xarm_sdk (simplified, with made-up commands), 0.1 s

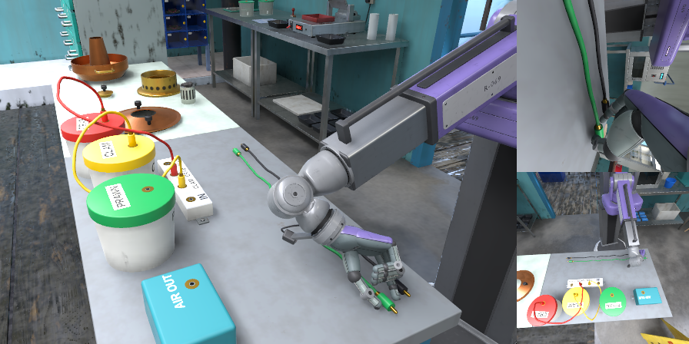R 564 78 12, 16 73 -67, -98 21 0, 9, tips 14 29 122, 15 69 123, 7 36 87, -9 32 79, -18 32 70. Base. Camera 1045 359 521, -54 -70 -47, -80 61 0
arm.set_servo_cartesian([564.5, 77.7, 11.7, -179.6, 48.1, -101.9])
arm.set_gripper_position(81)
arm.move_thumb(13.9, 28.6, 121.9)
arm.move_index(15.4, 68.7, 122.6)
arm.move_middle(6.6, 36.2, 86.6)
arm.move_ring(-8.7, 31.7, 78.8)
arm.move_little(-17.6, 31.8, 70.0)
base.move(0.0, 0.0, 0.0)

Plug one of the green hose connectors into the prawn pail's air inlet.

arm.set_servo_cartesian([563.8, 77.6, 9.1, -179.5, 47.9, -101.8])
arm.set_gripper_position(44)
arm.move_thumb(15.2, 32.9, 122.0)
arm.move_index(15.4, 68.6, 122.5)
arm.move_middle(6.6, 36.3, 86.9)
arm.move_ring(-8.9, 31.2, 78.6)
arm.move_little(-17.5, 32.0, 70.7)
